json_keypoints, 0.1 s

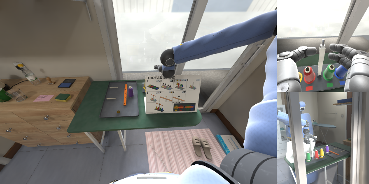R 823 -387 251, 88 -33 -35, -35 -94 3, 34, tips 0 -29 158, 15 28 160, -15 27 160. Base. Camera 137 -23 638, 72 -14 -68, -19 -98 0
{"arm": {"points": [718.1, -346.8, 292.8, 832.7, -361.5, 250.3, 813.9, -412.3, 251.7], "thumb": [0.0, -29.1, 158.1], "index": [15.2, 27.7, 159.7], "middle": [-15.2, 27.4, 159.8]}, "base": [0.0, 0.0, 0.000]}

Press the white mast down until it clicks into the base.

{"arm": {"points": [713.5, -345.0, 297.0, 828.1, -359.5, 254.5, 809.1, -410.7, 256.0], "thumb": [0.0, -29.4, 158.0], "index": [15.2, 28.0, 159.4], "middle": [-15.2, 27.6, 159.7]}}
